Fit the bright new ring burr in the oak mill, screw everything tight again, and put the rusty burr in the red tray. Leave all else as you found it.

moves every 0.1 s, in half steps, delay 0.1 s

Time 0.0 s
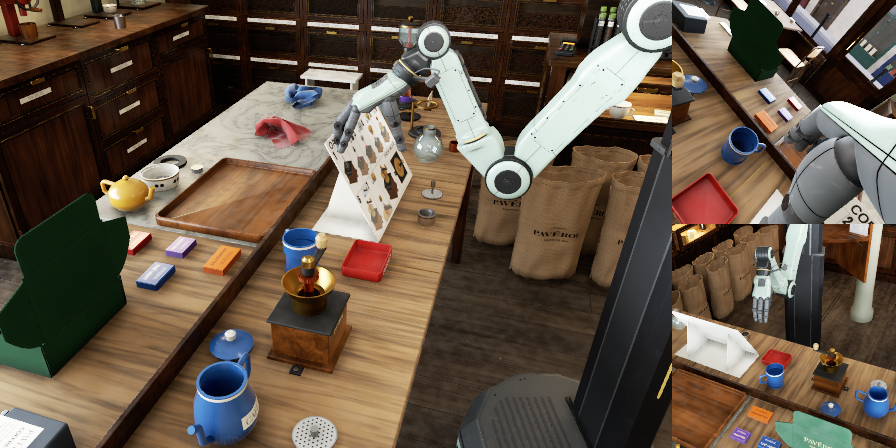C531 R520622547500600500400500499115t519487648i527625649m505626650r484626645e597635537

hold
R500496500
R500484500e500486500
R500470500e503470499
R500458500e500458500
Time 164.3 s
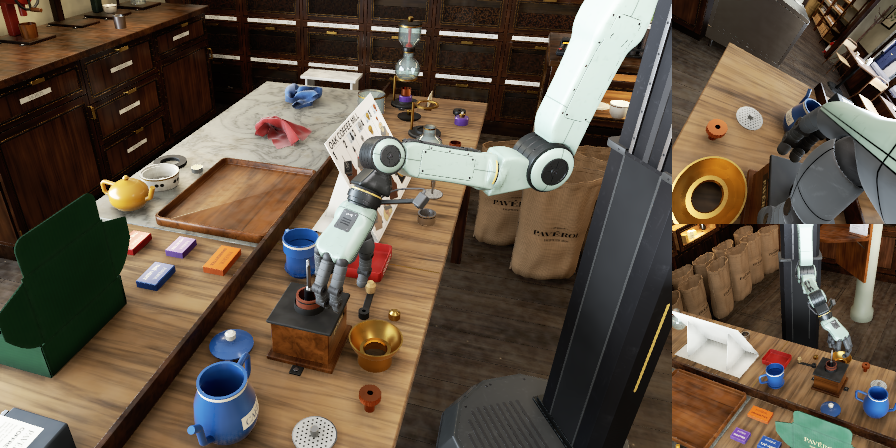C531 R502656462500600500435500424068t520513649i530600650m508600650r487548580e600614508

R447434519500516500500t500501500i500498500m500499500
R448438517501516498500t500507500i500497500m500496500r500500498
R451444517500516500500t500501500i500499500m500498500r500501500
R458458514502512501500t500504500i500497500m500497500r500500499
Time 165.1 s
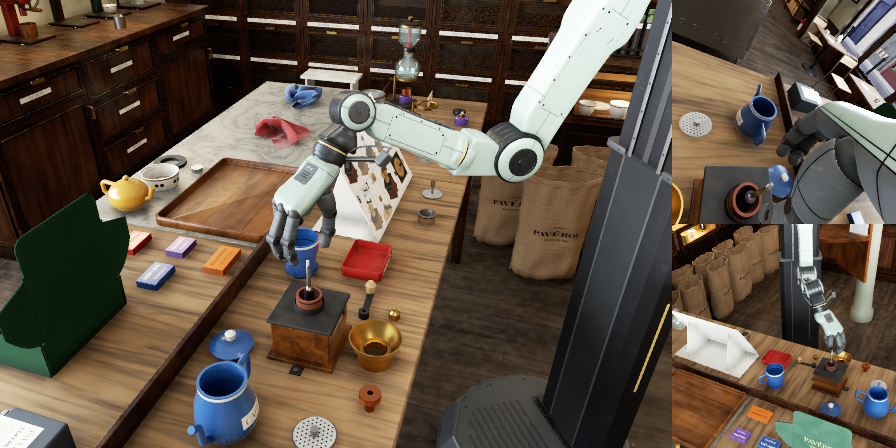C531 R486643468500600500421500439062t520516649i531597650m508597650r487548580e587609507

R501570498500512500500
R501580498502514501500
R500578500500516503500
R500566500499514502500
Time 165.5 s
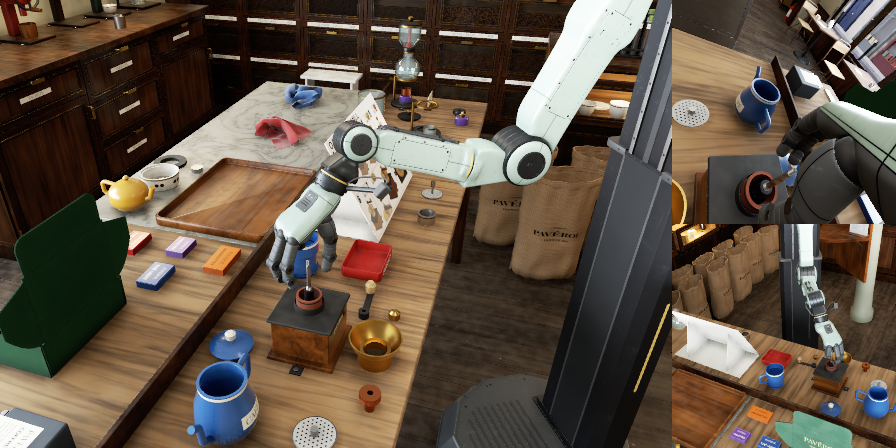C531 R486658468501600500416501446062t520516649i531597650m508597650r487548580e592611507

R503552500499510502500
R503536500
R500524500502502501500
hold
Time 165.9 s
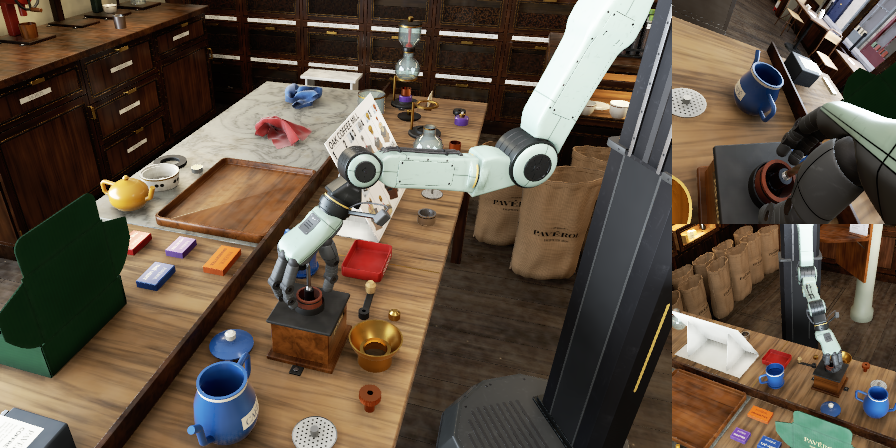C531 R486667468500600500413501450062t520516649i531597650m508597650r487548580e594612507

hold
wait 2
R500500500t500502500i500498500m500498500
Rt500505500i500495500m500495500
R500500500500502500500
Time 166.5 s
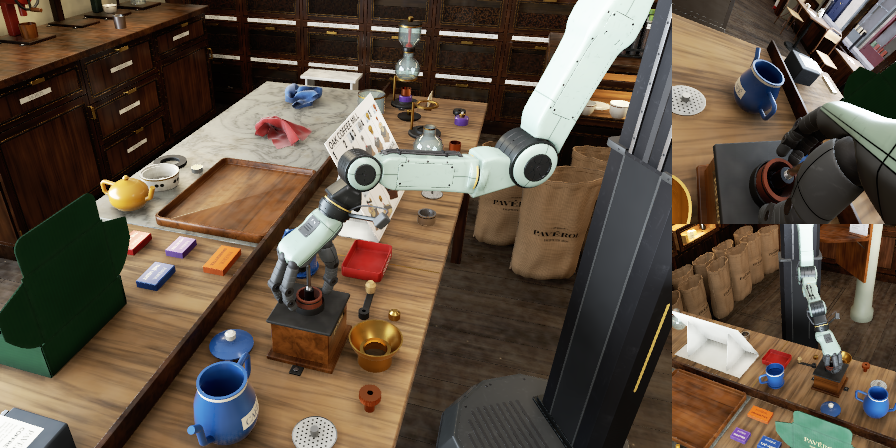C531 R486667468500600500413500450059t520517649i531595650m508595650r487548580e594612507

Rt500505500i500495500m500495500
Rt500504500i500495500m500495500
Rt500504500i500495500m500495500
Rt500504500i500496500m500495500
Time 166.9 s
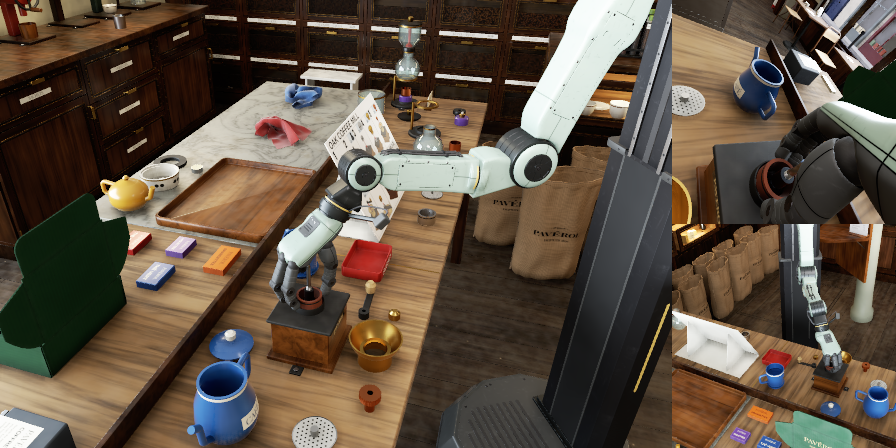C531 R486667468500600500413500451047t520522649i531588650m508588650r487548580e594612507

R500500500500502500500t500499500i500496500m500495500
Rt500501500i500499500m500499500
R500498500t500507499i500498500m500498499r500500499
R502490501500498500500t501515497i500496499m500495498r500500496
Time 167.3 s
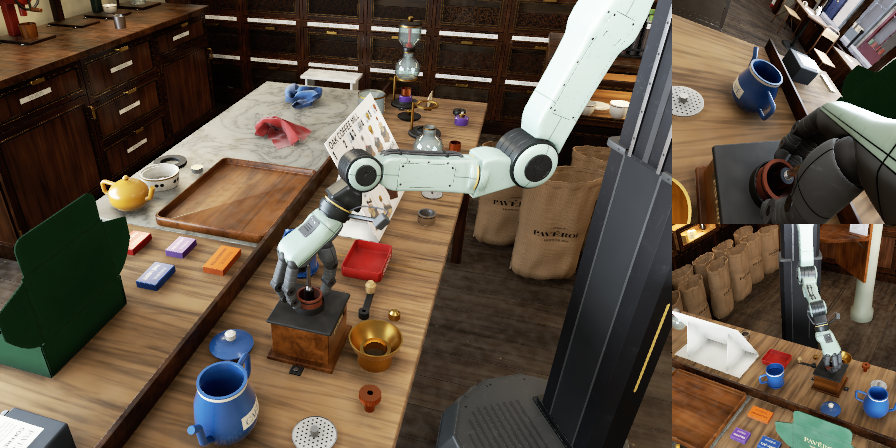C531 R486666468500600500412500452047t520522649i531587650m508587650r487548579e594612507

R500478500t501517497i499494499m500493498
R500462500500498500500i499493498r500500496
R500446500t501515497i499491498m500491497r500500497
R500430500m500491498r500500497
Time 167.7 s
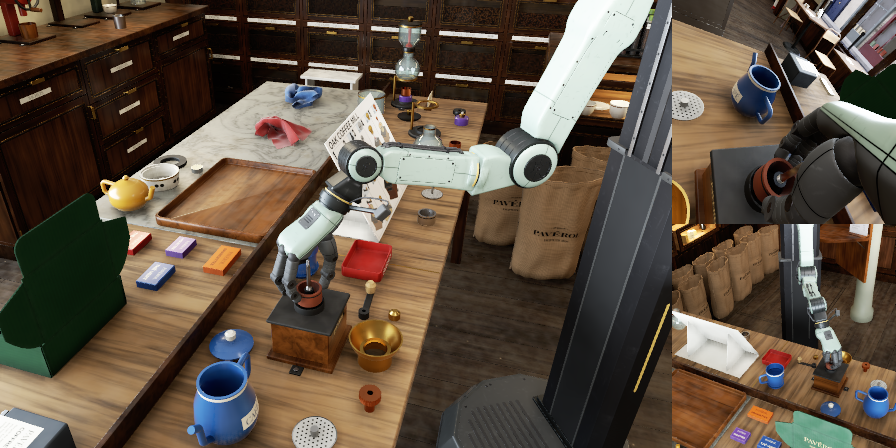C531 R486657468500600500413500451044t520524648i531587650m508586650r487549574e593612507

R500424500500502500500r500501497
R500422500r500501497
R500424500
R500436500r500501497
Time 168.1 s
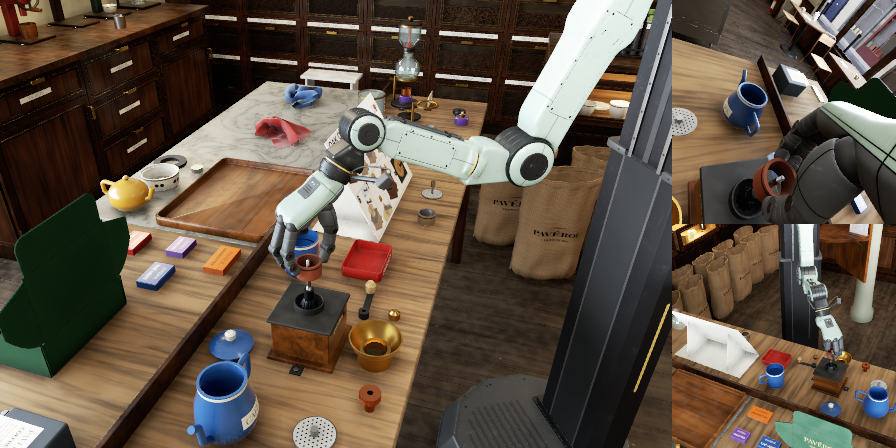C531 R486642468499600500413500451044t520524648i531587650m508586650r487549571e591611506

R500452500
R500474500
Rr500501498
R500498500498502499500
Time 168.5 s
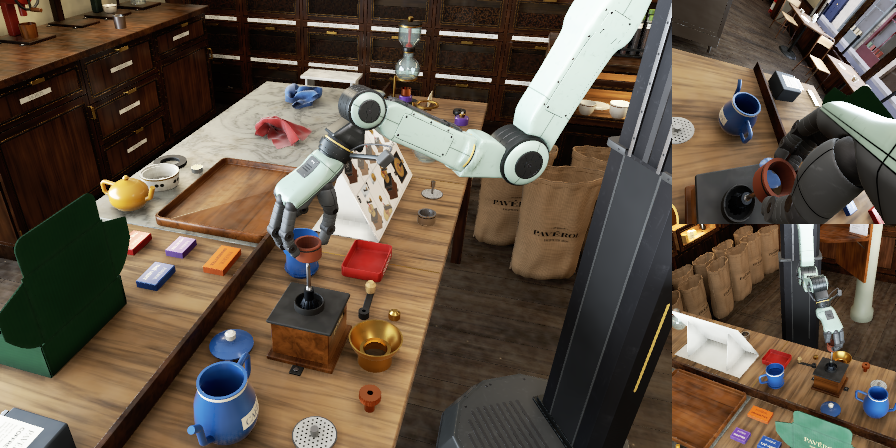C531 R486636468500600500413500451044t520524648i531587650m508586650r487550569e588610506

hold
R500498500500500500500
R500496500
R500484500
R500474500
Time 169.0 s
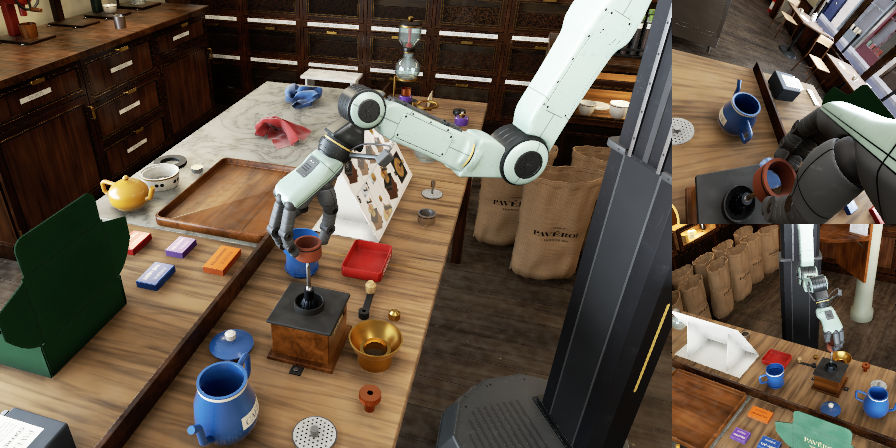C531 R486636468500600500412500452044t520524648i531587650m508586650r487551567e588609505

R500478500
hold
hold
hold
